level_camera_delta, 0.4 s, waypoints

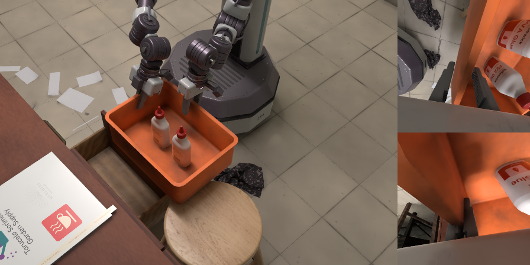R -164 1121 934, -29 91 -28, 69 -1 -73, 4. L 10 1106 918, -13 98 -13, -71 -18 -68, 39. Camera 1636, 3 80 60, 100 -4 0

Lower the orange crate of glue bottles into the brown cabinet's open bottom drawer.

R500498500501500500497 L506486498498498504503
